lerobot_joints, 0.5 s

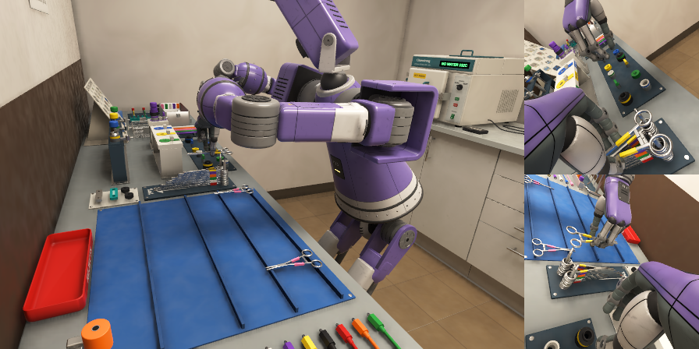R joints -46 64 90 115 116 -81 -44, 299 -436 167, 0 0 -100, 71 70 0, 28, tips 15 25 125, 24 68 125, 6 68 125, -10 40 66. L joints 118 -1 -88 94 88 -55 7, 368 -233 135, 0 0 -100, -1 100 0, 14, tips 15 -31 124, 24 -61 125, 6 -58 125, -10 -42 56. Torso joints 427. Base. Camera 620 762 462, -37 -85 -37, -92 39 3
{"right_j1.pos": -46.0, "right_j2.pos": 64.2, "right_j3.pos": 90.5, "right_j4.pos": 114.7, "right_j5.pos": 115.8, "right_j6.pos": -81.3, "right_j7.pos": -43.6, "right_grip.pos": 29, "right_thumb_x.pos": 14.8, "right_thumb_y.pos": 24.9, "right_thumb_z.pos": 124.5, "right_index_x.pos": 23.6, "right_index_y.pos": 68.4, "right_index_z.pos": 125.2, "right_middle_x.pos": 6.0, "right_middle_y.pos": 67.8, "right_middle_z.pos": 125.3, "right_ring_x.pos": -10.0, "right_ring_y.pos": 40.3, "right_ring_z.pos": 66.0, "left_j1.pos": 118.3, "left_j2.pos": -0.6, "left_j3.pos": -87.5, "left_j4.pos": 94.0, "left_j5.pos": 88.4, "left_j6.pos": -55.5, "left_j7.pos": 6.5, "left_grip.pos": 14, "left_thumb_x.pos": 14.9, "left_thumb_y.pos": -30.6, "left_thumb_z.pos": 124.2, "left_index_x.pos": 23.5, "left_index_y.pos": -60.5, "left_index_z.pos": 125.4, "left_middle_x.pos": 6.0, "left_middle_y.pos": -58.0, "left_middle_z.pos": 125.1, "left_ring_x.pos": -10.0, "left_ring_y.pos": -42.3, "left_ring_z.pos": 56.0, "t1.pos": 426.6, "forward.pos": 0.0, "left.pos": 0.0, "turn_left.pos": 0.0}

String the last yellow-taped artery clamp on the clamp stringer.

{"right_j1.pos": -45.9, "right_j2.pos": 64.2, "right_j3.pos": 90.7, "right_j4.pos": 114.7, "right_j5.pos": 115.9, "right_j6.pos": -81.4, "right_j7.pos": -43.6, "right_grip.pos": 29, "right_thumb_x.pos": 14.8, "right_thumb_y.pos": 24.7, "right_thumb_z.pos": 124.3, "right_index_x.pos": 23.7, "right_index_y.pos": 67.9, "right_index_z.pos": 125.4, "right_middle_x.pos": 6.0, "right_middle_y.pos": 68.0, "right_middle_z.pos": 125.4, "right_ring_x.pos": -10.0, "right_ring_y.pos": 40.3, "right_ring_z.pos": 66.3, "left_j1.pos": 117.0, "left_j2.pos": -7.0, "left_j3.pos": -88.7, "left_j4.pos": 85.5, "left_j5.pos": 87.8, "left_j6.pos": -54.0, "left_j7.pos": 4.1, "left_grip.pos": 0, "left_thumb_x.pos": 14.9, "left_thumb_y.pos": -40.6, "left_thumb_z.pos": 121.2, "left_index_x.pos": 22.6, "left_index_y.pos": -54.9, "left_index_z.pos": 123.6, "left_middle_x.pos": 5.8, "left_middle_y.pos": -54.3, "left_middle_z.pos": 123.5, "left_ring_x.pos": -10.0, "left_ring_y.pos": -43.3, "left_ring_z.pos": 56.0, "t1.pos": 425.3, "forward.pos": 0.0, "left.pos": 0.1, "turn_left.pos": 0.0}
